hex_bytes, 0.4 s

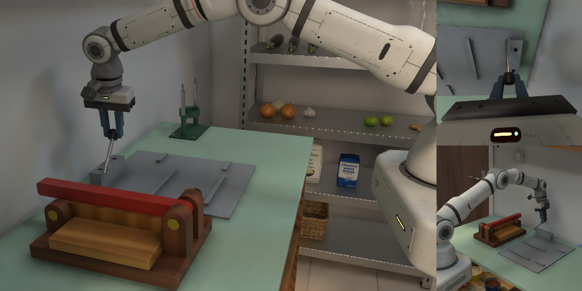R -260 343 952, -3 98 19, -99 -6 14, 23. Base. Camera 489, 0 37 93, 100 -1 0

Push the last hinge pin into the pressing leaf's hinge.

8CB79F8EA805B6E8B9E7B800800800
